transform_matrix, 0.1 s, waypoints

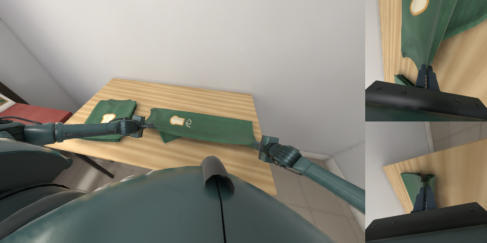R 492 -297 67, 66 2 -75, -75 -1 -66, 4. L 493 324 62, 65 4 -76, -76 1 -65, 4. Base. Head 12 50. Camera 105 16 627, 63 13 -77, 21 -98 0
right matrix: 0.020 -0.755 0.655 0.492 -1.000 -0.008 0.022 -0.297 -0.012 -0.656 -0.755 0.067; gripper: 0.004
left matrix: 0.020 -0.758 0.652 0.493 -0.999 0.006 0.037 0.324 -0.033 -0.652 -0.757 0.062; gripper: 0.004
base: 0.000 0.000 0.000
head: 0.210 0.872

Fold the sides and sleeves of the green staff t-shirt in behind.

right matrix: 0.013 -0.743 0.670 0.487 -1.000 0.000 0.019 -0.303 -0.014 -0.670 -0.742 0.063; gripper: 0.000
left matrix: 0.020 -0.759 0.651 0.487 -0.999 0.006 0.038 0.324 -0.032 -0.652 -0.758 0.057; gripper: 0.000
head: 0.208 0.869
